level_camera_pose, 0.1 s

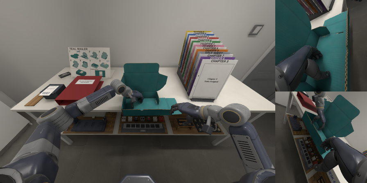R 226 451 292, -12 98 14, -63 -18 75, 68, tips 15 6 124, 21 89 125, 4 88 125, -12 89 122, -27 89 109. L -6 513 450, 0 100 0, -78 0 -62, 60, tips 22 -7 124, 21 -83 125, 4 -81 125, -12 -85 121, -28 -87 109. Base. Head 0 41. Camera 1330, 0 66 75, 100 0 0
R556613323488598514437482575068t500500500i500500500m500500500r500500500l500500500 L498628362500600500422500438060t500500500i500500500m500500500r500500500l500500500 B500500500 E500500

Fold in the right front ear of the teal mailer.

R556621326491598515445483582068i500499499l500502500 L497632363500600500421500439059t493498501m500498500
